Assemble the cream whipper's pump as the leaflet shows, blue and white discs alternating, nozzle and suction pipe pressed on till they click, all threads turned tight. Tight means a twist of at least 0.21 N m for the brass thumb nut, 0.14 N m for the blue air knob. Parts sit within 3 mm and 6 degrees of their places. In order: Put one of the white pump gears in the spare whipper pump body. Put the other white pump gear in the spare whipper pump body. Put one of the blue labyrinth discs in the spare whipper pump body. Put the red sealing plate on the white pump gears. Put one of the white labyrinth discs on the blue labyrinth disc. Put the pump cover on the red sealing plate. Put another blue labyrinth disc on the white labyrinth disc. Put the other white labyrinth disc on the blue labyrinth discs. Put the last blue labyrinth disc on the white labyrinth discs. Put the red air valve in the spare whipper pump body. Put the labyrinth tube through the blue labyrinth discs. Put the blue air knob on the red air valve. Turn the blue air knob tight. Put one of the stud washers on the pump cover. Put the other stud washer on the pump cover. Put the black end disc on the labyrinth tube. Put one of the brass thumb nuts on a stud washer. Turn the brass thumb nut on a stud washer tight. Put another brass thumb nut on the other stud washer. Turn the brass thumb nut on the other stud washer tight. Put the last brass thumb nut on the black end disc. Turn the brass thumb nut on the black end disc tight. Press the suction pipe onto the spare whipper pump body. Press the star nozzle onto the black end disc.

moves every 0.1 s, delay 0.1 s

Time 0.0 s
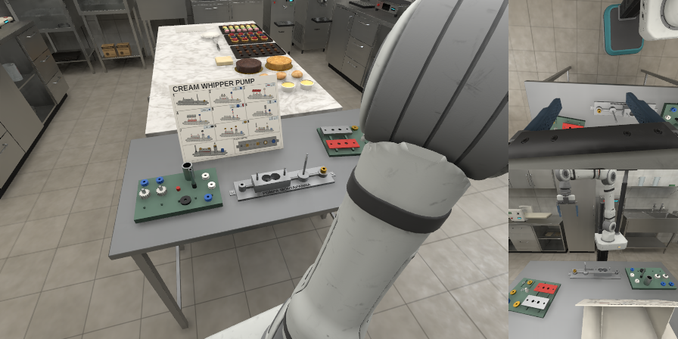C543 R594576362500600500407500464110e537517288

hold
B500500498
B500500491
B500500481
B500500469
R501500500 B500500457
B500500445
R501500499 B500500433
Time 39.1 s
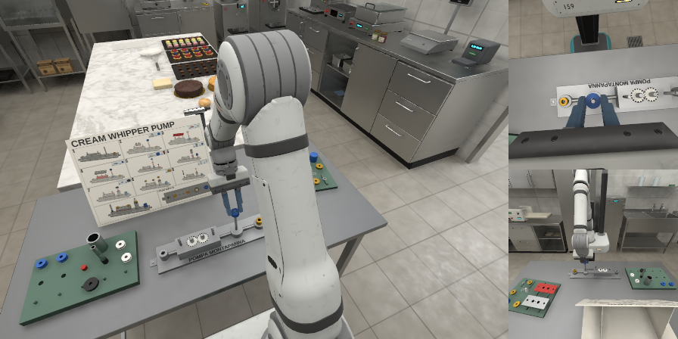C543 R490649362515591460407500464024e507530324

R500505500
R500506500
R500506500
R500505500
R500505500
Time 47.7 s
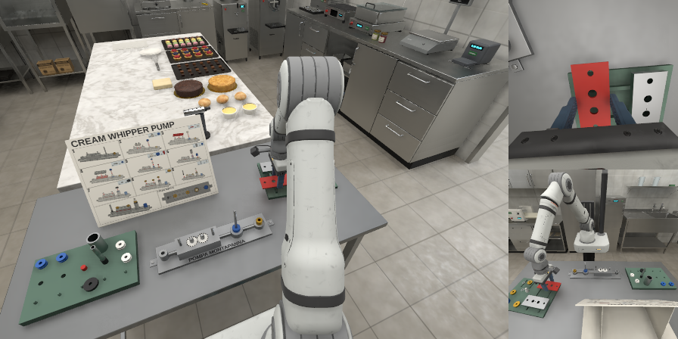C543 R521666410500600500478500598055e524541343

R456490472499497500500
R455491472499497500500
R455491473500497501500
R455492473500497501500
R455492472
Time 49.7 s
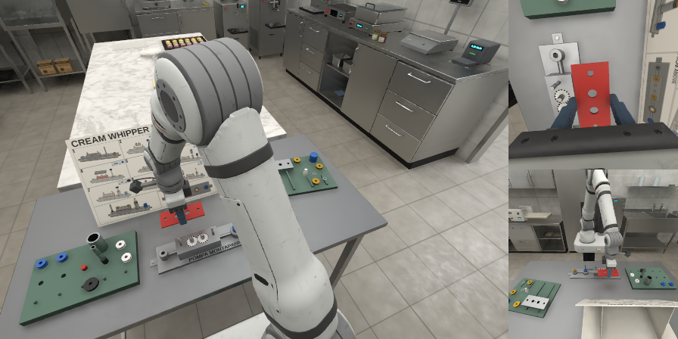C543 R448655364500600500463500593055e492530315

R508499492
R516499482
R523499472
R525500469
R521502475
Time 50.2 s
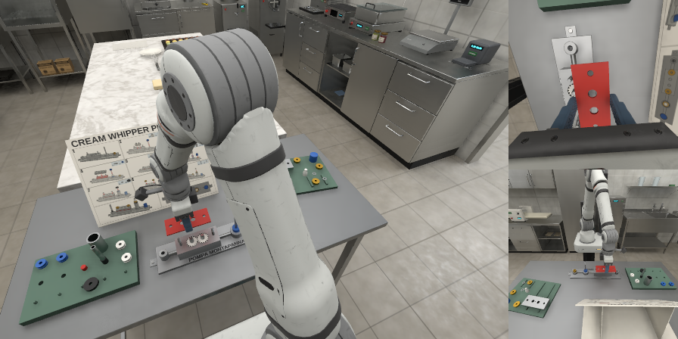C543 R456655355500600500463500593055e497526309

R514503483
R507504492
R503505497
R501504499
hold
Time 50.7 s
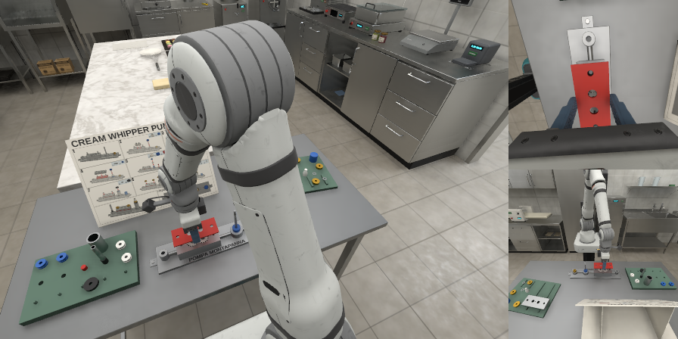C543 R460657350500600500463500593055e499525307

R500500500
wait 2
R500502500
R500504500
R500505500
R500505500
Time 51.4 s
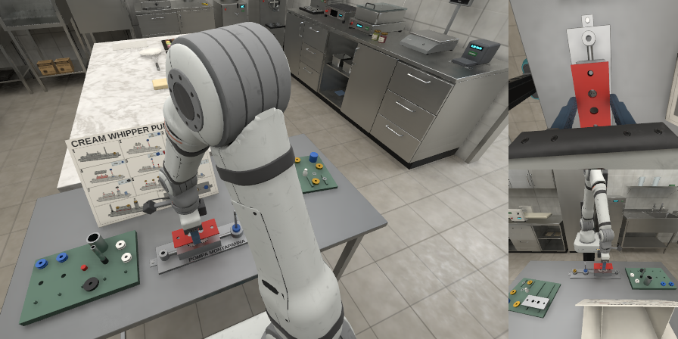C543 R460659350500600500463500593055e498525308

R500505499
R500506499
R500506500
R500505500
R500505500
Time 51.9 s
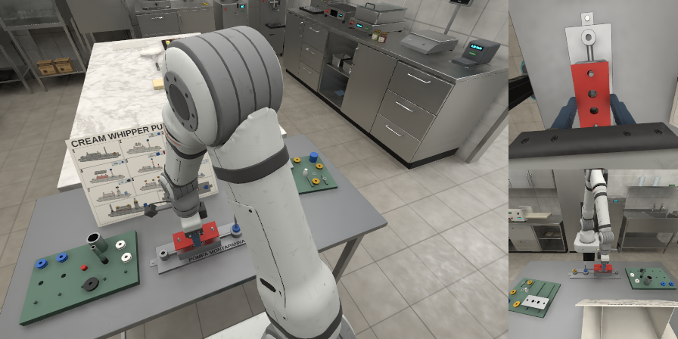C543 R460662350500600500463500593055e496526310

R500505500
R500505500
R500505500
R500506500
R500505500
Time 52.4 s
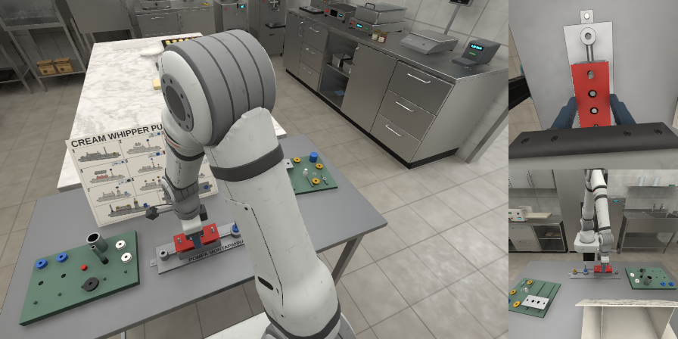C543 R460664350500600500463500593055e495528312

R500505500
R500505500
R500505500
R500504500
R500503500
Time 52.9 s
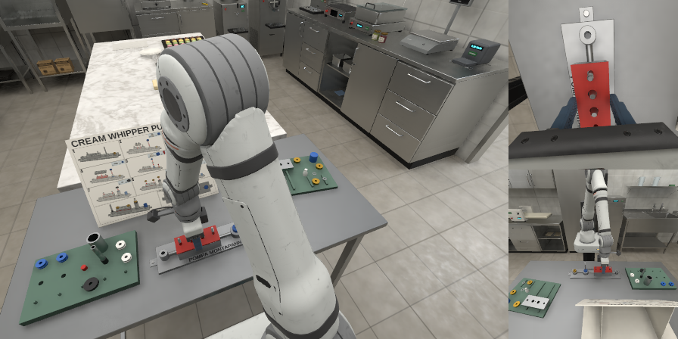C543 R460667350500600500463500593055e493529313

hold
hold
R500500500
hold
hold
hold
R500500500500500500510
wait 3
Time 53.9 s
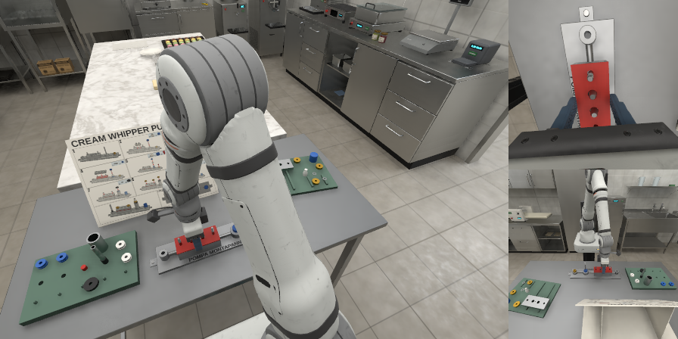C543 R460667350500600500463500593062e493529313

hold
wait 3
R500495500
R499488499
R491475497
R483467496500499500473
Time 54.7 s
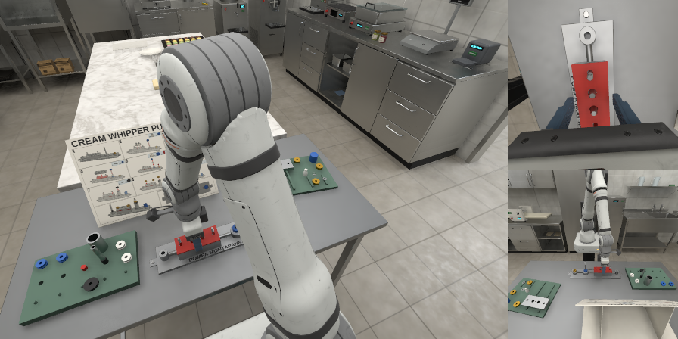C543 R460664350500600500463500593065e495527310

R483474496500493500500
R487487497500487500500
R490496498500483500500
R491498498500481500500
R492498497500480500500
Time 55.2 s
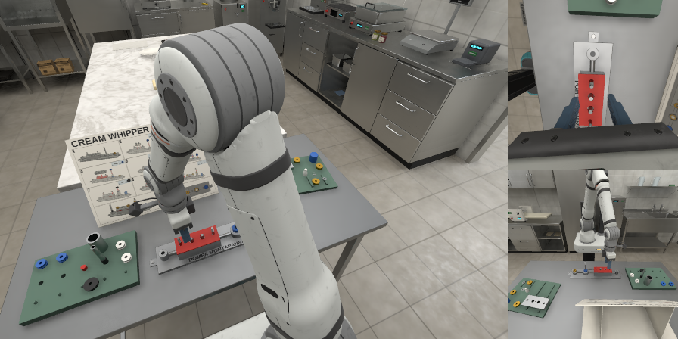C543 R452655348500600500446500584039e496525305

R491498498500480500500
R491499498500481500500
R490499498500481500500
R490499497500481500500
R489500497500481500500
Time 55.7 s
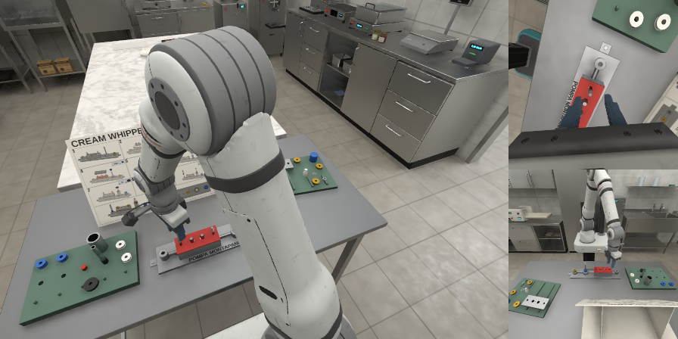C543 R447654347500600500420500560038e494526305

R489501497500481500500
R488500497500481500500
R488500497500481500500
R487501497500481500500
R487502497500481500500
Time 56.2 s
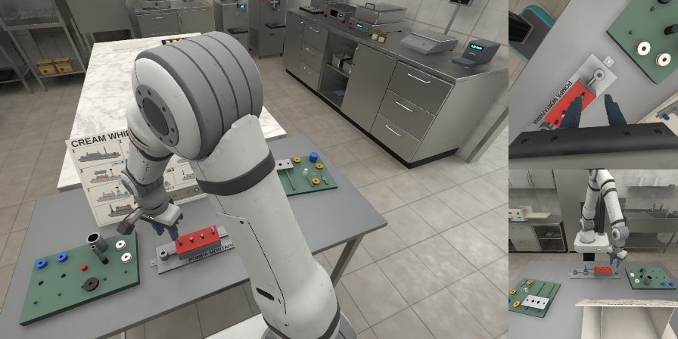C543 R441654345500600500404500530038e490527305

R486501497500481500500
R487501497500481500500
R487502496500480500500
R486502497500480500500
R486502497500481500500
